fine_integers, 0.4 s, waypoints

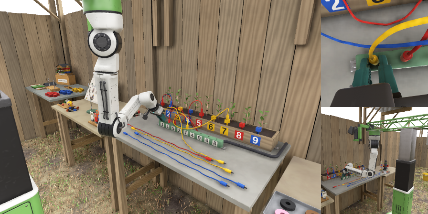R 793 144 61, 62 3 -78, 5 -100 0, 16. Base. Camera -93 -712 538, 68 67 -30, 70 -72 -2
79294,14372,6066,-29482,-725,-10291,1640,0,0,0

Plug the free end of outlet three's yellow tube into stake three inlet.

79018,14369,6420,-29571,-707,-10159,2406,9,-5,-4
